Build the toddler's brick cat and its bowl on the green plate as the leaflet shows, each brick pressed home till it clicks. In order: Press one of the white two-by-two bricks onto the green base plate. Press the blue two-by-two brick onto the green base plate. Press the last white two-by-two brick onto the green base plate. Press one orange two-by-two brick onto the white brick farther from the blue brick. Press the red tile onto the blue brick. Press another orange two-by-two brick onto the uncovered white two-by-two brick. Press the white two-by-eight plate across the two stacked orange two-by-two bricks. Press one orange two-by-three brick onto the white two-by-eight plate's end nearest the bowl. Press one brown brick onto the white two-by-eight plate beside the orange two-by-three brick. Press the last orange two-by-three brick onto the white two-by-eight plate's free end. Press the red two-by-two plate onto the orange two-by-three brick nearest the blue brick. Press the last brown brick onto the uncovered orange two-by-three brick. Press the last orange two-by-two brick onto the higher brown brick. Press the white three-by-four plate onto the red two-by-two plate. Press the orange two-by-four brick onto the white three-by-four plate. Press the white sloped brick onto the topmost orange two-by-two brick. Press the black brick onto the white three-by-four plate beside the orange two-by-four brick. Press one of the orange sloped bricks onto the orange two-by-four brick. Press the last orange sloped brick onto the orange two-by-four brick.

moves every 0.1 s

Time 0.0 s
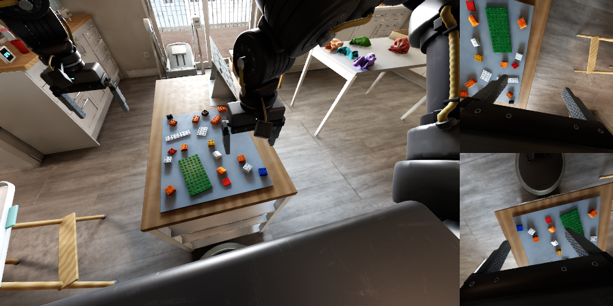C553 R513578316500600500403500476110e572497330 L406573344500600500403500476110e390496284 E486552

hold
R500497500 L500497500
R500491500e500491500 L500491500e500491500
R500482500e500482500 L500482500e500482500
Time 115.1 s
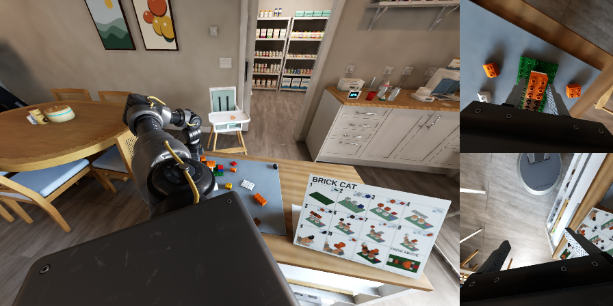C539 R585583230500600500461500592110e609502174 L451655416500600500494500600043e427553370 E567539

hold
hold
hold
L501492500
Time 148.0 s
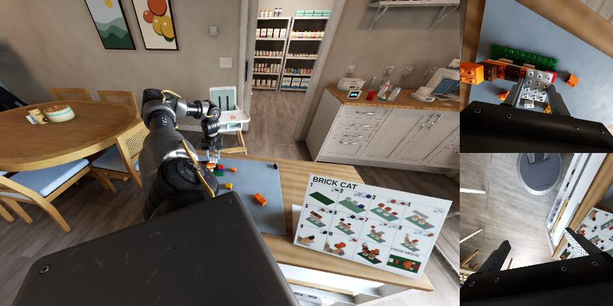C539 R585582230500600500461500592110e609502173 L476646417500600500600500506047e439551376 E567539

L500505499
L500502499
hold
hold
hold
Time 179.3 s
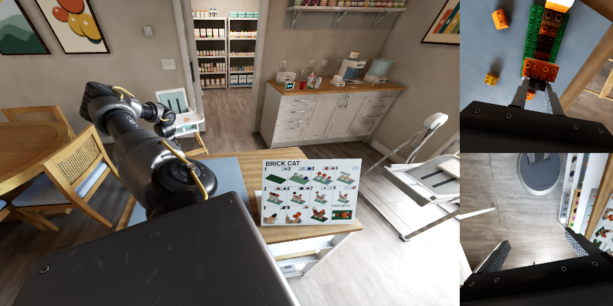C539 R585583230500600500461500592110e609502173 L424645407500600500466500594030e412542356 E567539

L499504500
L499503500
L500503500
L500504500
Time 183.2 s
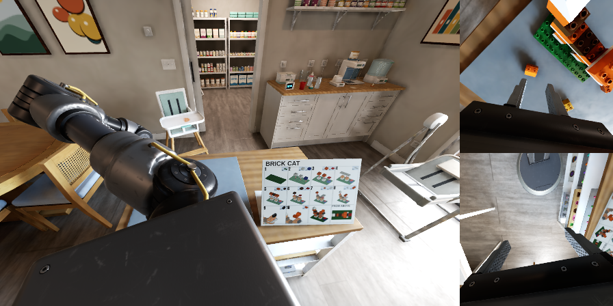C539 R585583230500600500461500592110e609502174 L411652372500600500569500572039e398534335 E567539

L490527495500504500500
L495520499
L499510500
hold
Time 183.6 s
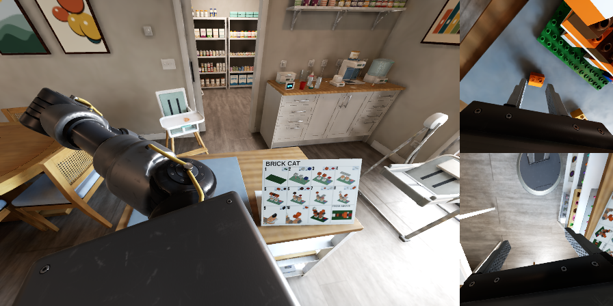C539 R585583230500600500461500592110e609502173 L409661371500600500572500570039e398541336 E567539

hold
hold
L500505500
L500511500
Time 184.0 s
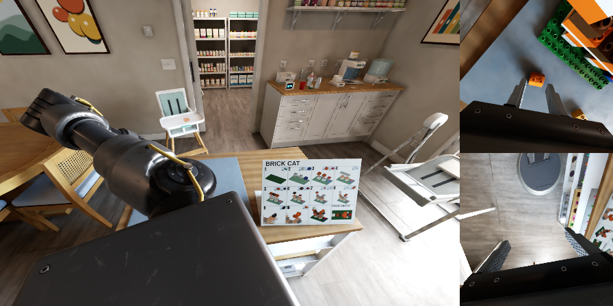C539 R585583230500600500461500592110e609502174 L409662371500600500571500570039e397541337 E567539

L500513501
L500511500
L500509500
L500508499
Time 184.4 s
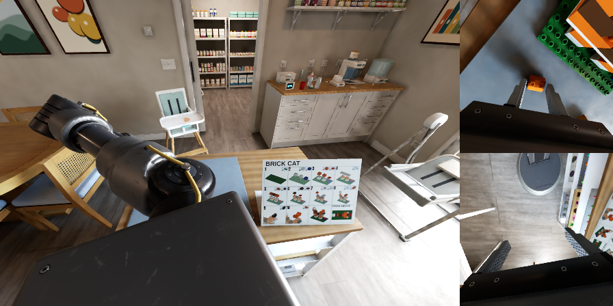C539 R585583230500600500461500592110e609502173 L409667371500600500571500570039e398545338 E567539

L500505500
hold
hold
L500499500500500500460
hold
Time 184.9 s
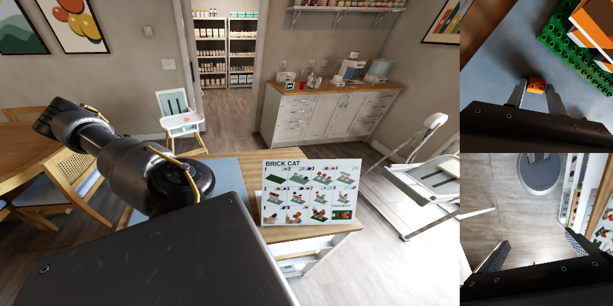C539 R585583230500600500461500592110e609502173 L409668371500600500571500570039e398546338 E567539

hold
hold
hold
hold
L500492500
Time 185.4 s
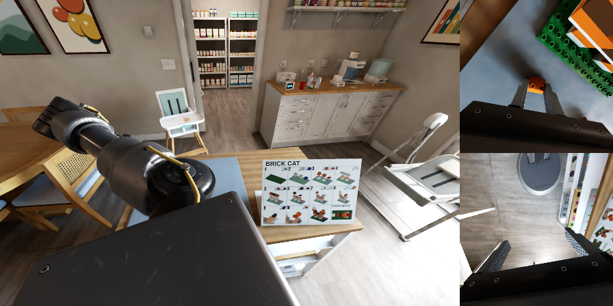C539 R585583230500600500461500592110e609502173 L409668371500600500571500570030e398546338 E567539

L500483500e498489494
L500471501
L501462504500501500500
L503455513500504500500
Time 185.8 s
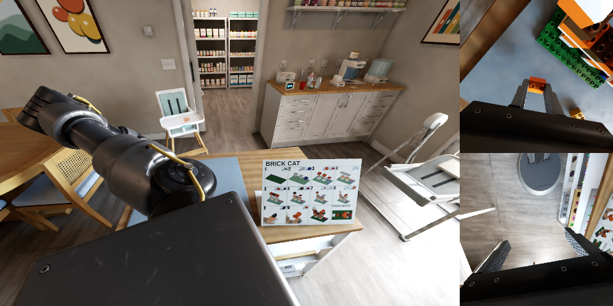C539 R585583230500600500461500592110e609502173 L409657372500600500572500570030e398537336 E567539

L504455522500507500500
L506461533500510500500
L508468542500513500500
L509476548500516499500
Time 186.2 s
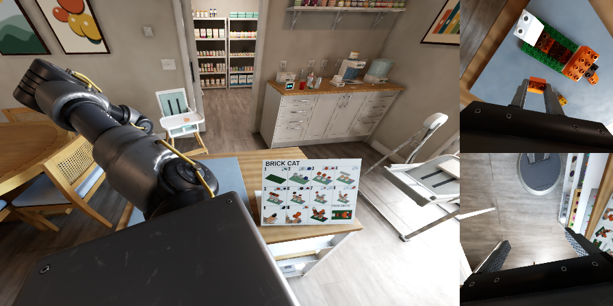C539 R585583230500600500461500592110e609502174 L411640385500600500581500559031e404526341 E567539

L509481549500517500500e522498529
L509487548500516500500
L508494543500514500500
L505504531501510500500
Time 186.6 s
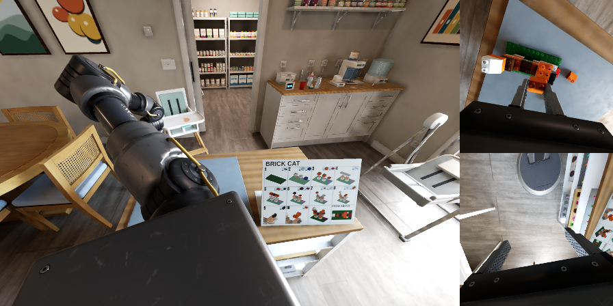C539 R585583230500600500461500592110e609502173 L415634404500600499592500539030e414527353 E567539

L503511518
L501512507501501500500
L500508501
L499505500
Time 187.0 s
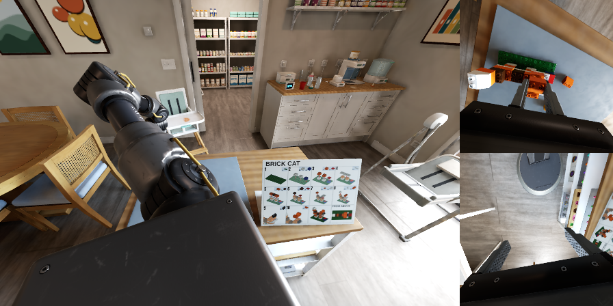C539 R585583230500600500461500592110e609502173 L415639409500600500594500535030e416531357 E567539

L500503500
hold
hold
hold
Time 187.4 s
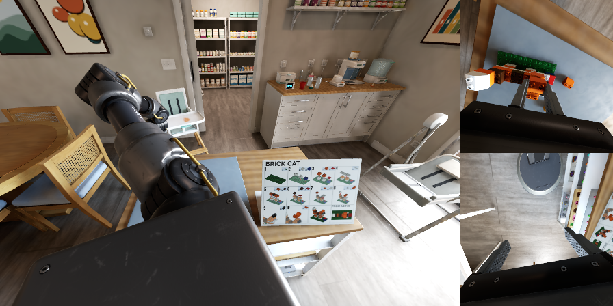C539 R585583230500600500461500592110e609502173 L415640409500600500594500535030e416531357 E567539

hold
L500502499
L500504499
L500504500
L500503500
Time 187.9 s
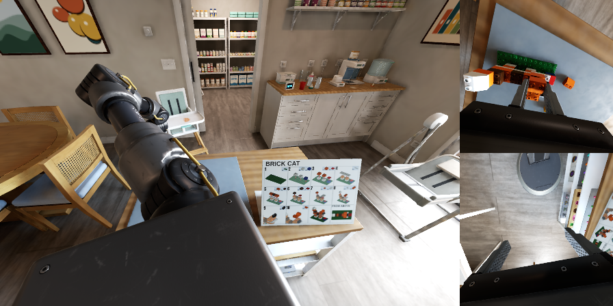C539 R585583230500600500461500592110e609502173 L415641409500600500594500535030e416532358 E567539

L500504499
L500504499
L500505499
L500508499
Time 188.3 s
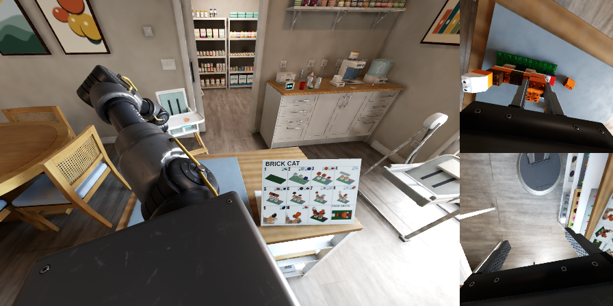C539 R585583230500600500461500592110e609502174 L415642409500600501594500535030e416533358 E567539

L500510499
L500510500
L500510500
hold
